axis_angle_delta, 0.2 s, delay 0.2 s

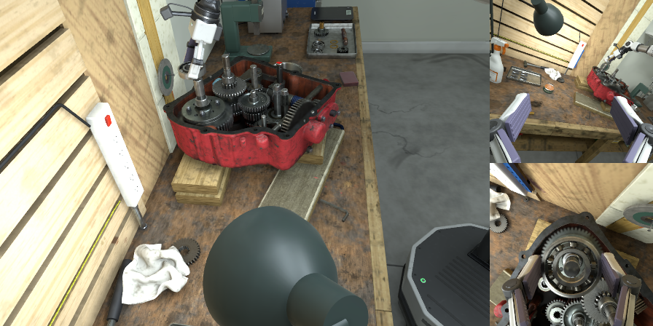R 680 -721 353, 41 -15 -90, -35 -94 0, 74. L 545 279 448, 51 -86 -7, -77 -49 40, 96. Camera 1031 102 817, -37 -63 -68, -82 57 -9

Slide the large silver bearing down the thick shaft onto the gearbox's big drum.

right position: -1.0 0.6 -1.1; rotation: -0.38 -0.93 0.05 0.7; gripper: 6.4
left position: -0.1 0.1 0.0; rotation: -0.57 -0.82 0.06 0.1
